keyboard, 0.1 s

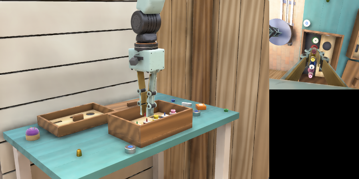R 40 372 1161, 0 100 0, -66 0 75, 19. Base. Camera 484, -1 24 97, 100 2 0

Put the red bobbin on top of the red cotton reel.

> f3 x4
